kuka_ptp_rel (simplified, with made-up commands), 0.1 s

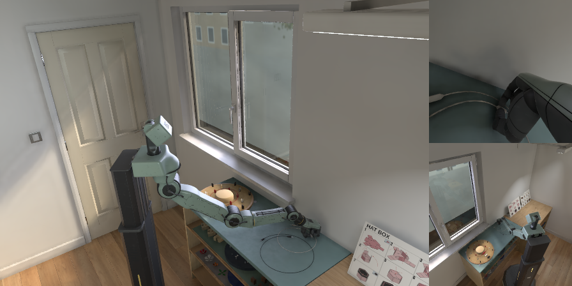R joints -12 46 45 3 -48 -4, 860 187 1, 9 3 -100, 96 25 10, 0, tips 22 42 128, 25 65 131, 8 53 78, -13 50 69. Torso joints 597. Base. Camera 434 -1442 1381, -7 91 -41, 100 5 -6

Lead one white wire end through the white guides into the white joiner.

PTP_REL {A1 0.03, A2 -0.10, A3 0.24, A4 0.02, A5 -0.17, A6 -0.03}
GRIP(0.6)
